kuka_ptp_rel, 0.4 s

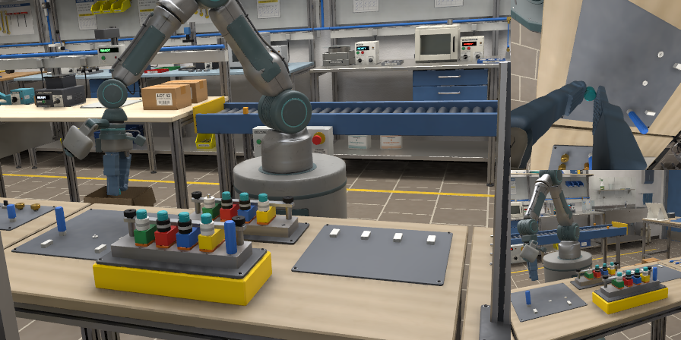R joints 54 25 112 11 36 37, 360 -406 75, 16 -3 -99, 97 -16 17, 18. Torso joints 115. Base. Camera 1765 272 496, -95 -20 -25, -19 98 -6

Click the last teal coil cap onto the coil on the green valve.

PTP_REL {A1 -10.80, A2 -7.28, A3 8.69, A4 -0.92, A5 -3.17, A6 11.32}
GRIP(8.8)
